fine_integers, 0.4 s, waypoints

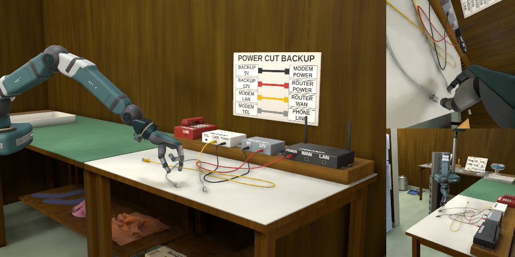R 751 -290 62, 16 -44 -88, 99 10 12, 11, tips 15 28 125, 16 66 126, 6 43 74. Base. Camera 737 -1742 453, 5 98 -17, 100 -6 -1
75112,-29046,6154,18323,19704,-3135,1143,1550,2795,12457,1558,6563,12594,621,4314,7437,0,0,0

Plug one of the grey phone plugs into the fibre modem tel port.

75474,-30142,1961,17461,19156,-3118,1281,1466,2706,12456,1472,6652,12594,613,4321,7456,0,0,0
